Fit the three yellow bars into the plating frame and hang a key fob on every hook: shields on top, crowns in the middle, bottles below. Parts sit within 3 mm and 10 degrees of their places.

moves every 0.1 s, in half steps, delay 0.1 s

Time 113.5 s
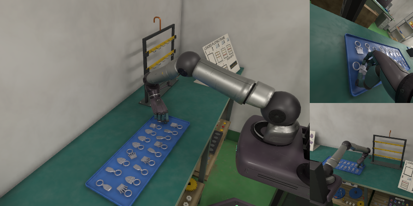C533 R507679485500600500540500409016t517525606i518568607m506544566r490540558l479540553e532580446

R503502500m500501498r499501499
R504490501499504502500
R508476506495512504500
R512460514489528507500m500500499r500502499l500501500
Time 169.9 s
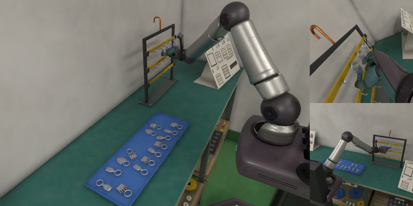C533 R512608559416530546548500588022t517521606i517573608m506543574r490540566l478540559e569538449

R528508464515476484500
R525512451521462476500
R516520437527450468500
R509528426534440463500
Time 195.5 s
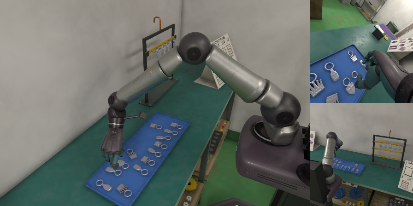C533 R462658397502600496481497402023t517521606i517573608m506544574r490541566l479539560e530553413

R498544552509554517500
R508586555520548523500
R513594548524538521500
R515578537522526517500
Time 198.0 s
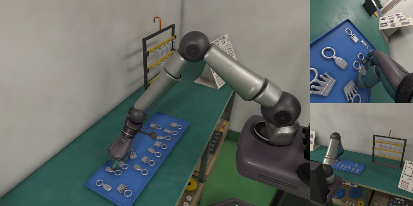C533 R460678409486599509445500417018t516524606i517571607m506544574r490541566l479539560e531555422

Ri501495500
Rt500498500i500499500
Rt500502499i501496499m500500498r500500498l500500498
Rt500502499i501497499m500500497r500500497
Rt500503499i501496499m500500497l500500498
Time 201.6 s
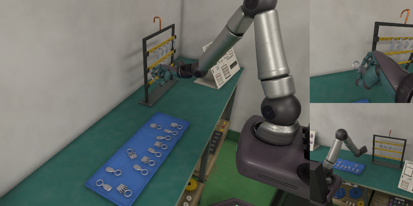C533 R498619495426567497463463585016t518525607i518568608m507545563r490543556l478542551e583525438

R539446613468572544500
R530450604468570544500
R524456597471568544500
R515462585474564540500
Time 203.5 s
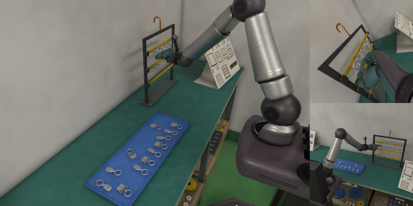C533 R502602533418533547549498587016t518525607i518568608m507545563r490543556l478542551e573528437

R476516512503502500500
R484520508
R491522505
R496522502
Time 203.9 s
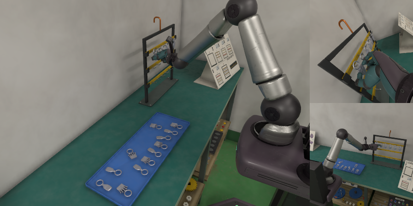C533 R498605536418532548549495587016t518525607i518568608m507545563r490543556l478542551e569531439

R500516500
hold
hold
hold
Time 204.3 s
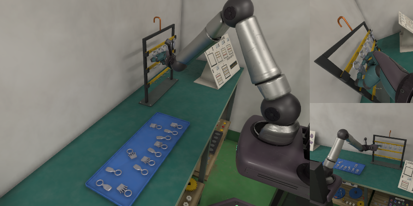C533 R497607536418532548549495587016t518525607i518568608m507545563r490543556l478542551e568533441

hold
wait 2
R503498500
R504492498
hold
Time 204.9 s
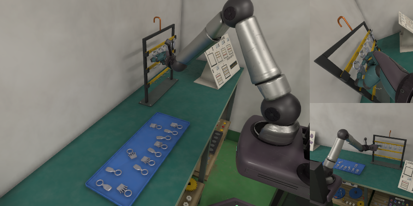C533 R497607536419532548549495587016t519525607i518568608m507545563r490543556l478542551e568533441

R504494495
R504500495
R502506497
R501508498
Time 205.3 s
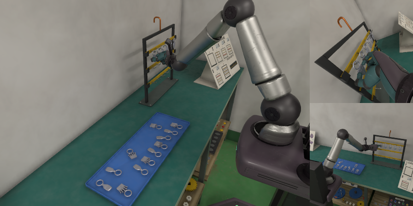C533 R497607536419532548549495587016t518525607i518568608m507545563r490543556l478542551e568532440

hold
hold
hold
Rt499506498i500494498
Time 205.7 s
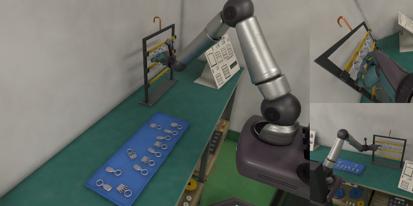C533 R497608536419532548549495587016t518525607i518568608m507545563r490543556l478542551e568533441

Rt499500500i500499500
Rt500498500i500502500
Rt500496500i500504500
Ri500505500m500499502r500499501l500499501
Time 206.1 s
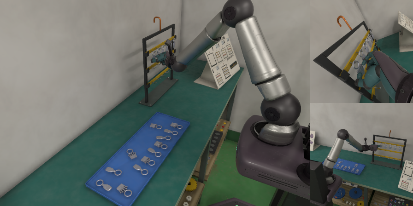C533 R497608536419533548549495587017t518525607i517568608m507545563r490543556l478542551e568533441

Rt499498500m500499505r500500503l500500503
Ri500501500m500498507r500498506l500499503
Rm500499507r500499503l501498506
Rm500500505r500497504
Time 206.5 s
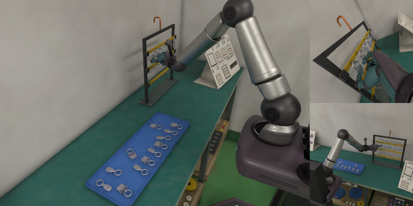C533 R497608536419532548549495587022t517521607i517573608m507544568r490542560l478541554e568533441

Ri499500500m500501503r500498503l500500503
Rr500499504l500500502
Rm500500501r500500502
hold
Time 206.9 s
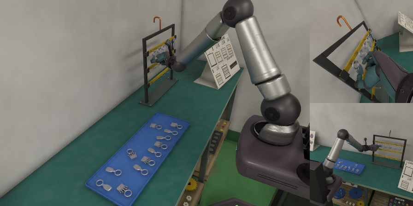C533 R497608536419532548549495587022t517521607i517572608m507544573r490540565l479539559e568533441

Rr500501501
R504498498
R509498495
R519498489501498498500t499500500
R530500478503492492500
R538504464509484485500
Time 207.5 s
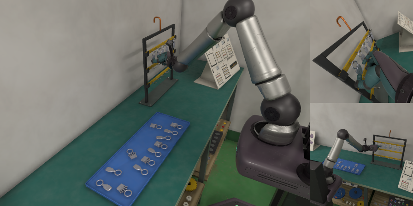C533 R499608535418533548549495587022t517521607i516572608m507544574r490540566l479539559e568532441

R543514445515470471500
R542524429522458462500
R539534417528448454500
R534544410531444450500
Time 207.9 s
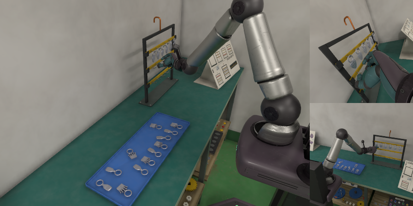C533 R505611526418543537532480593022t516521607i516572608m507544574r490540566l479539559e574529439

R529550406534440450500
R527556407535438451500
R524558410538436454500
R523560414539434457500
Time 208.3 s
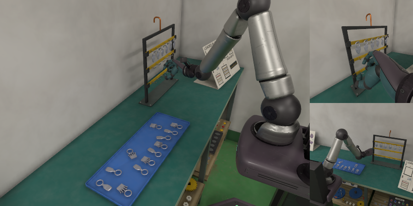C533 R510620510423560521492458590022t516521607i516572608m507544574r490540566l479539559e579527439

R521562418541434461500
R520564425539432462500
R517564429539432467500
R516562437540430468500
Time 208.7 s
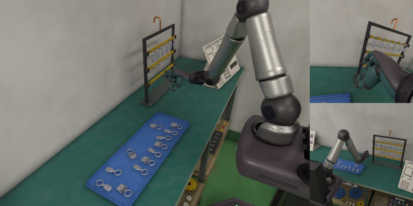C533 R513631497433574509450447568022t516521607i516572608m507544574r490540566l479539559e579529442

R514562443540428471500
R515560448540428471500
R513558454541428473500
R513554457540428475500
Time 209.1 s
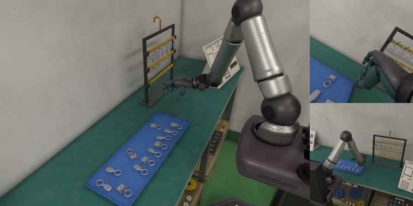C533 R516641487445583502421446530022t516521607i516572608m507544574r490540566l479539559e578533447

R511552463538426477500
R511552466538426477500
R509552469538426477500
R510550470540426478500
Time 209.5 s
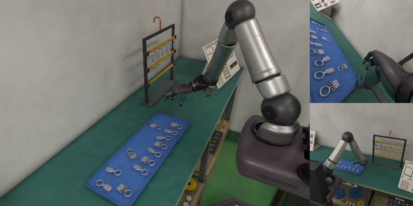C533 R518649482454589501412455489022t516521607i516572608m507544574r490540566l479539559e574537450

R508550473539426479500
R508550476539426479500
R507550478536426480500
R508550481536426480500
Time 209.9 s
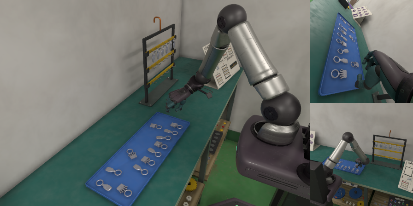C533 R519659477465594505424475440022t516521607i516572608m507544574r490540566l479539559e567541451

R508548483532434482500
R505544486528442484500
R505540491521458489500
R504534495513474493500
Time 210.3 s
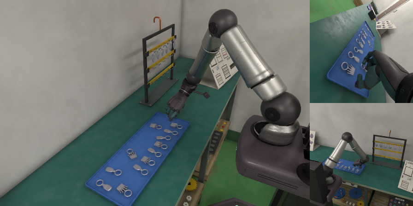C533 R521667475472595511450495414022t516521607i516572608m507544574r490540566l479539559e560544449

R504524495
hold
hold
hold
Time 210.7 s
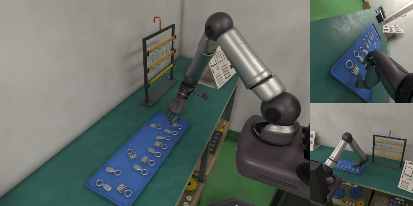C533 R521671474473596512457500410022t516521607i516572608m507544574r490540566l479539559e556547449

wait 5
R500498500
hold
hold
R501514498
R501526498
R501536498
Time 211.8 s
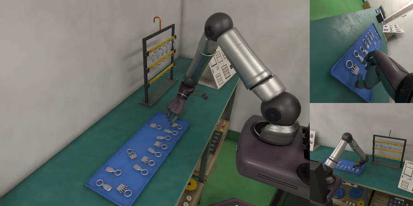C533 R521672474473596512457500410022t516521607i516572608m507544574r490540566l479539559e556547449

R501534498
R501528498
R503520500
R503512500
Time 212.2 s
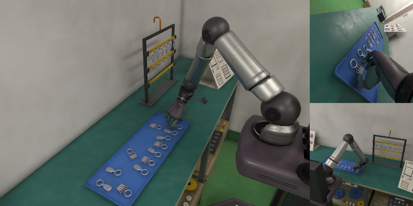C533 R521678474473596512457500410022t516521607i516572608m507544574r490540566l479539559e555551452

hold
Ri500501500
R503504500t501505499i501495500
Rt501505500
R503504500
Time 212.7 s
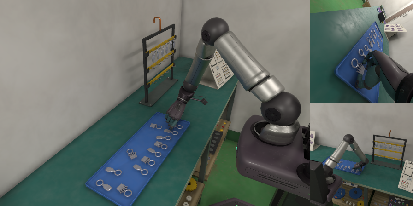C533 R521678474473596512457499410019t517523606i517571607m507544574r490540566l479539559e554552453

Rt500498500i500500501
Rt500503499i500496499m500500499r500500499l500500499
Rt501508497i502491497m500500497r500500497l500500497
Rt501512496i502488496l501500497
Ri502490496m500500497r500500497
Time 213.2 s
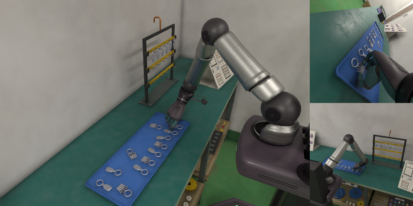C533 R521679474473596512457499410016t517525606i517568606m507544572r491540564l479539557e554552453

Rt502513496i502488496m500500497r499500497l501501498
Rm500500497l500500498
Rm500500497r500500497l500500498
Rm500500497l500500498
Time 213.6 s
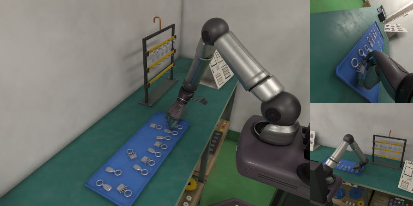C533 R521678474473596512457500410015t517526606i517568607m507544568r490540561l479540555e554552453

Rm500500497r500501497l500501498
hold
Rm500501497r500501498l500501498
R503496502499502502500
R504484505498506503500
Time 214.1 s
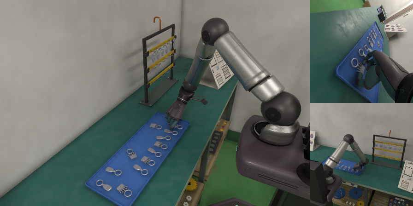C533 R521678474473596512457500410015t517526606i517568607m507544564r490541558l478541552e554552453

R507470518491516505500r499501499l500501499
R510458530481532511500
R514454547472550516500
R519456560463562522500
